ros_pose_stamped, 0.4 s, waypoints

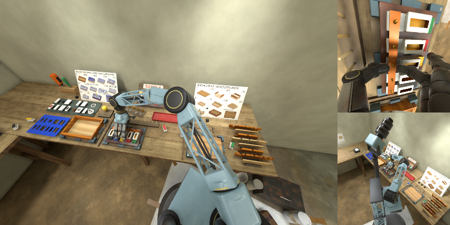R 174 802 52, -23 -11 -97, -86 -44 25, 15, tips 0 -22 159, 30 95 177, 0 16 161, -30 94 176. Base. Head 35 52. Camera 1 247 864, 50 35 -79, 58 -82 0
pose: {position: {x: 0.1741, y: 0.8020, z: 0.0516}, orientation: {x: 0.845, y: -0.520, z: -0.068, w: 0.107}}
gripper: {position: 0.0152}
thumb: {thumb_x: 0.0000, thumb_y: -0.0222, thumb_z: 0.1587}
index: {index_x: 0.0303, index_y: 0.0947, index_z: 0.1766}
middle: {middle_x: 0.0000, middle_y: 0.0163, middle_z: 0.1606}
ring: {ring_x: -0.0303, ring_y: 0.0945, ring_z: 0.1761}
base: {forward: 0.0000, left: 0.0000, turn_left: 0.000}
head: {pan: 0.616, tilt: 0.909}

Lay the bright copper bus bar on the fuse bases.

pose: {position: {x: 0.1740, y: 0.8019, z: 0.0516}, orientation: {x: 0.845, y: -0.520, z: -0.066, w: 0.103}}
gripper: {position: 0.0240}
thumb: {thumb_x: 0.0000, thumb_y: -0.0244, thumb_z: 0.1577}
index: {index_x: 0.0303, index_y: 0.1057, index_z: 0.1706}
middle: {middle_x: 0.0000, middle_y: 0.0232, middle_z: 0.1602}
ring: {ring_x: -0.0303, ring_y: 0.1055, ring_z: 0.1701}
base: {forward: 0.0000, left: 0.0000, turn_left: 0.001}
head: {pan: 0.613, tilt: 0.909}
